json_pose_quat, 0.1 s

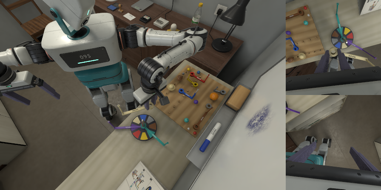R 283 -233 275, 0 0 -100, 0 -100 0, 128. L 397 255 225, -1 0 -100, 47 -88 -1, 30. Base. Camera 636 200 785, -47 5 -88, 19 98 -5
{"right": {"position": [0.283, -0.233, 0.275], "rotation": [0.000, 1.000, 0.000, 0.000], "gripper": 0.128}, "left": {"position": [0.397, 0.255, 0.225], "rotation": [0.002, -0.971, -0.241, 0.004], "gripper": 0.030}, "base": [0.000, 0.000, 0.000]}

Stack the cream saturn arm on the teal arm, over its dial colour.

{"right": {"position": [0.283, -0.234, 0.275]}, "left": {"position": [0.413, 0.238, 0.233], "rotation": [-0.001, -0.998, -0.068, 0.000], "gripper": 0.000}}
